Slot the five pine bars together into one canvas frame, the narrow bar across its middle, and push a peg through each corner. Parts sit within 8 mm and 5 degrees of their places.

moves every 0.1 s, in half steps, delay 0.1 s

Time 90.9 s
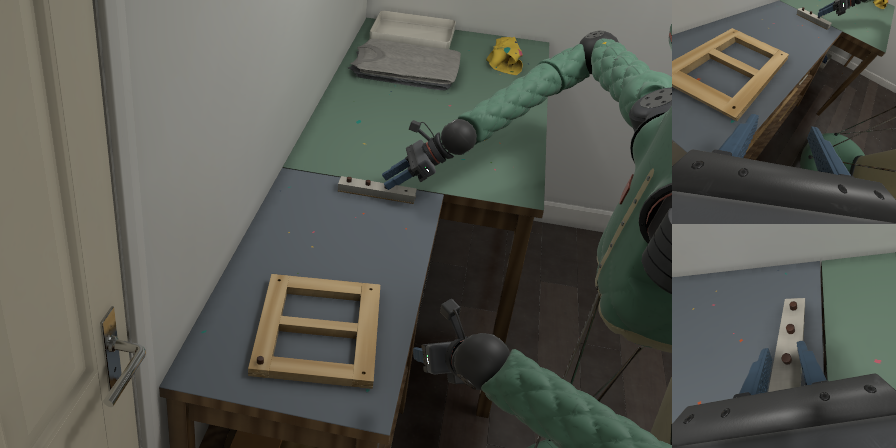C534 R551779716421561496495500600036e695711787 L565757536483562577598500521069e656704400

hold
hold
R502498500500500500464
hold
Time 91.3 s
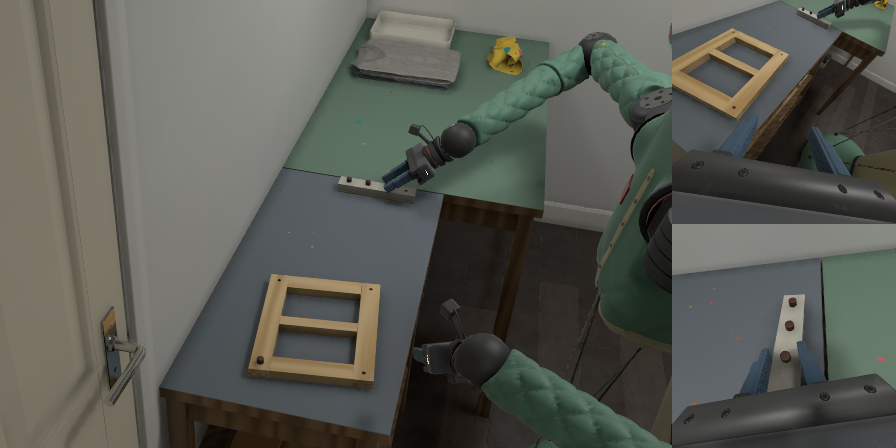C534 R551779716421561496495500600030e695711787 L565757536483561577598500521069e656704400

R502498500
hold
R502492500
R502468500
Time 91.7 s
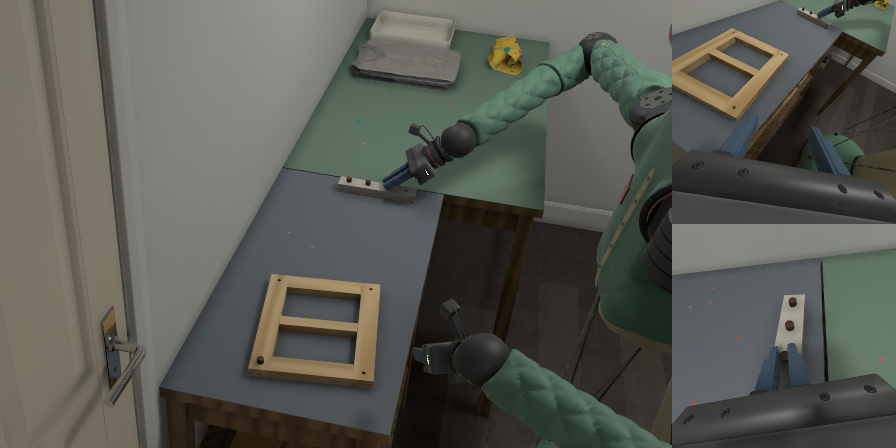C534 R551779716421561496495500600012e695711787 L564757536483562577598500521069e656704400

R501444496
R497440470500496500500e484484503
R493452442500490500500e466498501
R489472409500484500500e441516497
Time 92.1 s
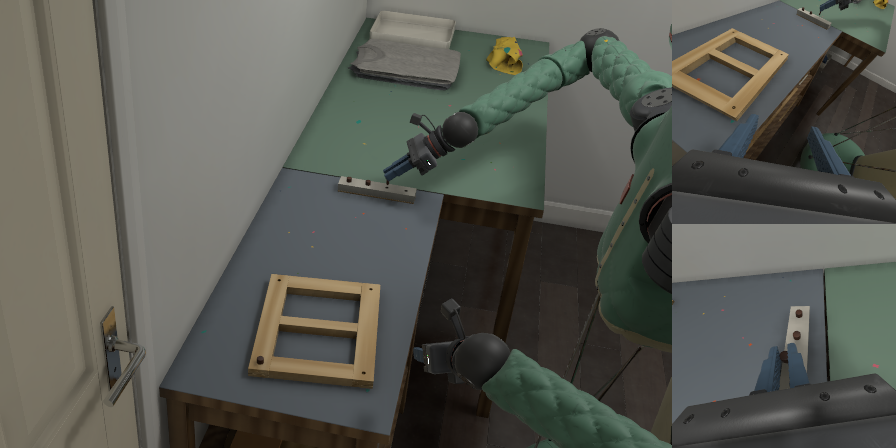C534 R550769710421561493492500600012e693709788 L565757536483561577598500521069e656704400

R488490387500480500500e424532494
R486496377500478502500e411534490
R486498379500478500500
R486498377500478500500 L502496500
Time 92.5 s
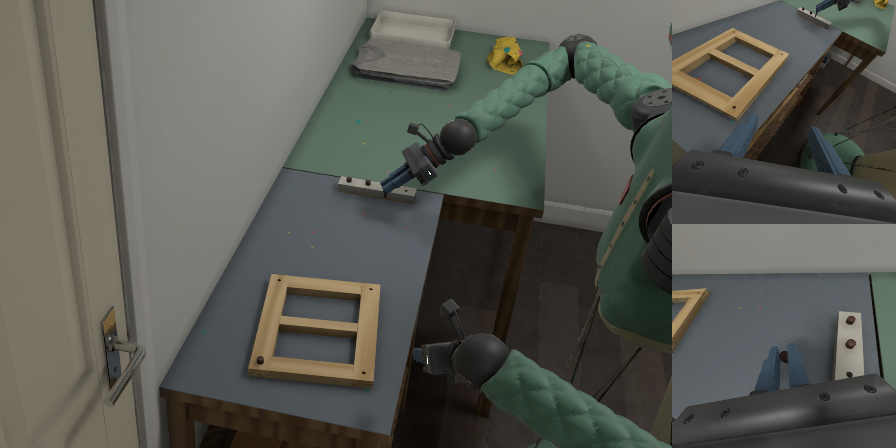C534 R547768687423562482477499597012e676715786 L564757536483562577598500521069e656704400

R489498380498480500500e403536477
R488498376498480500500e396534472
R488496378500478500500e395532466
R489498380500478500500e394534458
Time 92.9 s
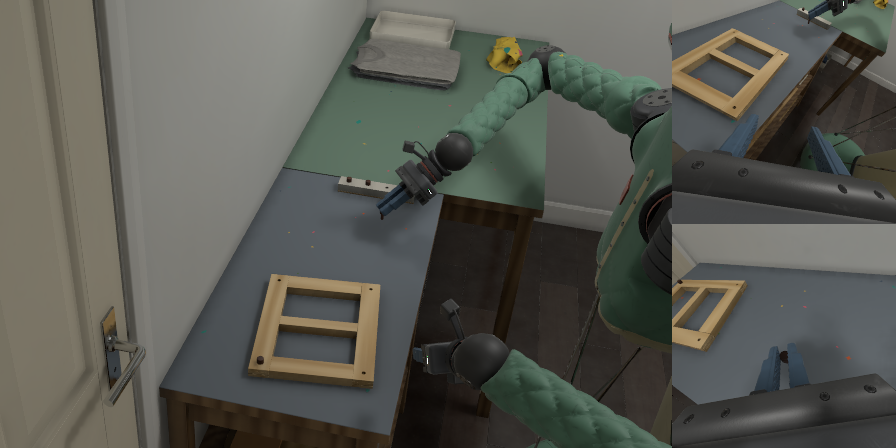C534 R544768661427562471463500593012e656722780 L564757536483561577598500521069e656704400

R489498382500480500500e396532456
R488498378498480500500e393530451
R488496378500478500500e392526445
R489498382500478500500e397524442
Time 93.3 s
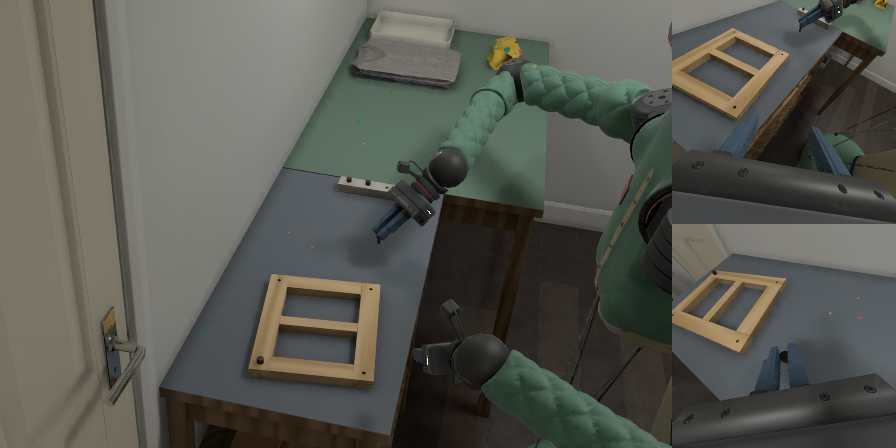C534 R542768637432562461450500587012e635728771 L564757536483561577598500521069e656704400

R488498378500478502500e396522436
R489498380498480500500e400518431
R489496382498480500500e403514427
R489496382500480500500e405510424
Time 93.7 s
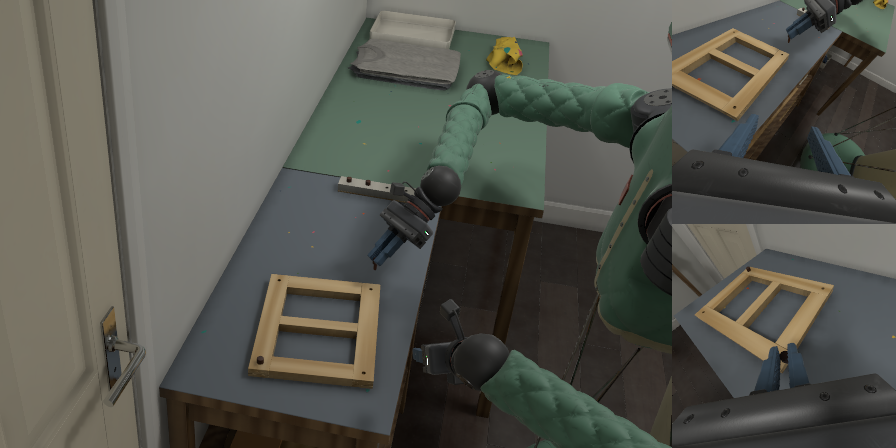C534 R538768609439562450436500577012e615732758 L564757536483561577598500521069e656704400

R490496378500478502500e406508418
R491496380500478500500e411506415
R491498380500478500500e415504412
R489496382500480500500e418500408
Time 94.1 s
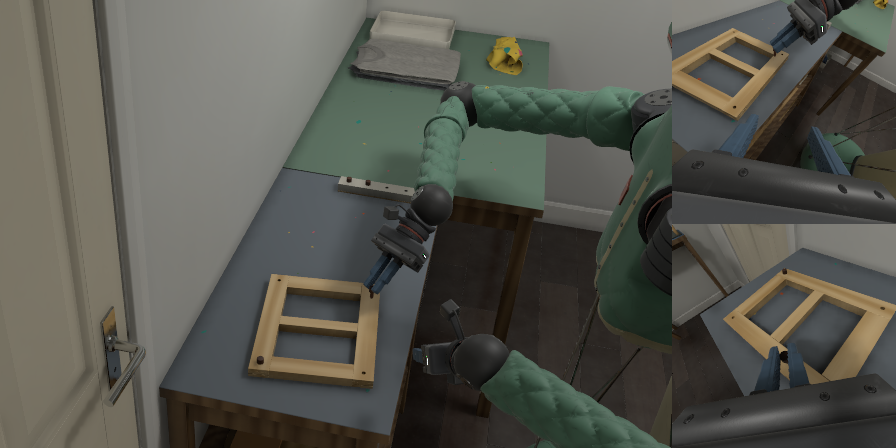C534 R536768584448562442425500567012e597733741 L564757536483561577598500521069e656704400

R489496380498480500500e422496407
R491498384498480500500e428492406
R491498382500478500500e432490404
R491496384500480500500e435486401
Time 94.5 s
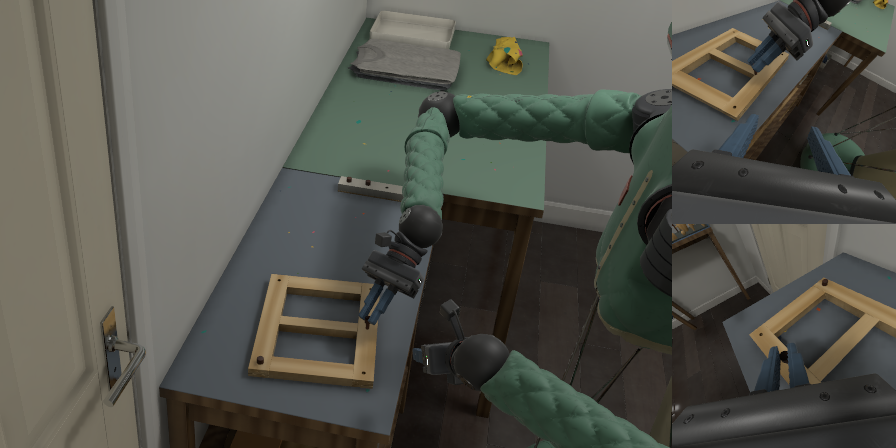C534 R534769562456562435418500557012e582732722 L564757536483561577598500521069e656704400

R491498394500482500500e444486406
R495512422498486500500e462496429
R497520458498492502500e483510456
R502516486e495514481
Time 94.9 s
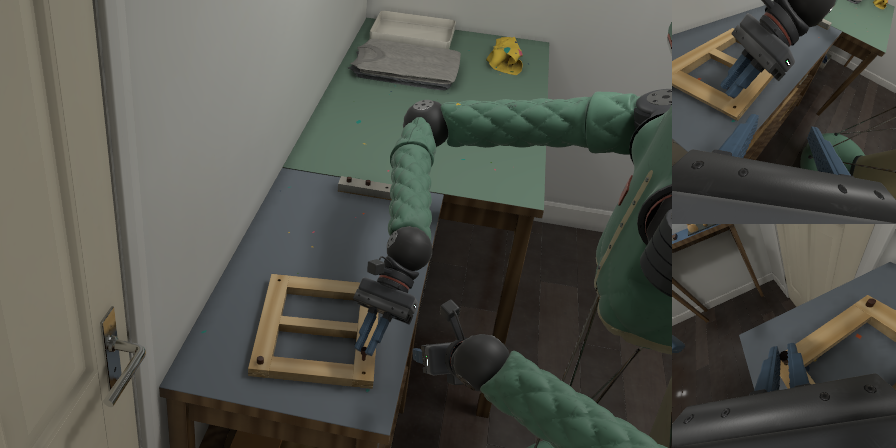C534 R532772545462561431412500548012e574731708 L564757536483561577598500521069e656704400

R502506500500498500500e496504488
hold
hold
hold
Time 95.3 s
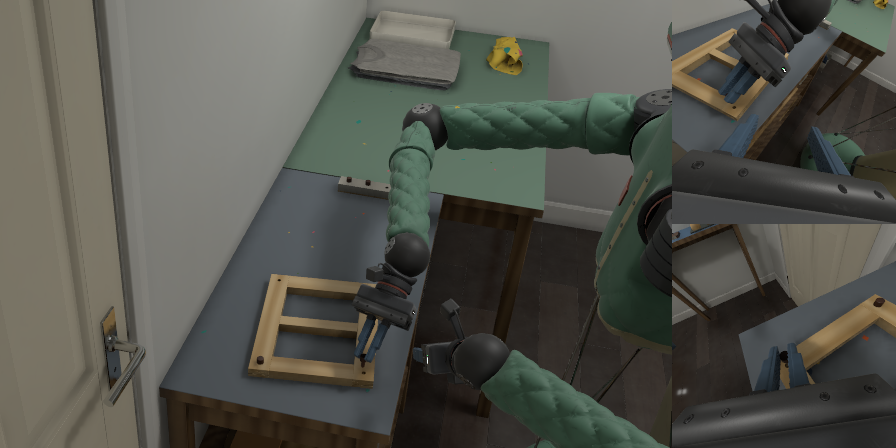C534 R532772545463562431412500547012e574731707 L564757536483561577598500521069e656704400

hold
hold
R505496503
hold
hold
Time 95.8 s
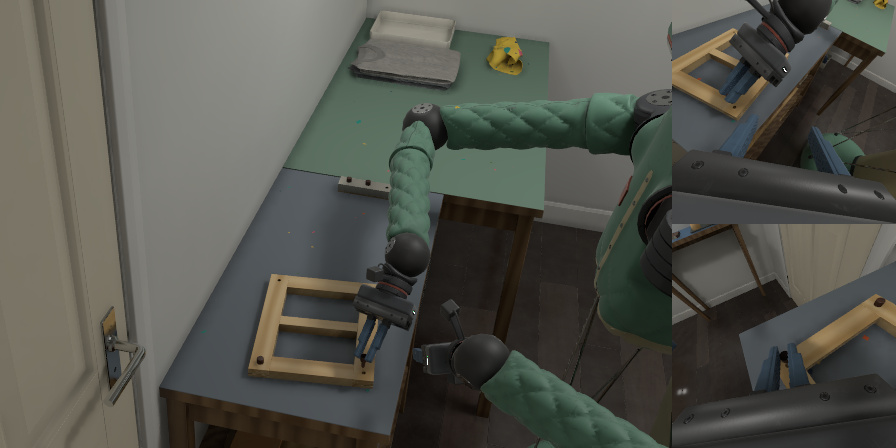C534 R532772545463562431412500547012e574732708 L564757536483561577598500521069e656704400

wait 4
R504502501
R504508499
R504512499
R504512499
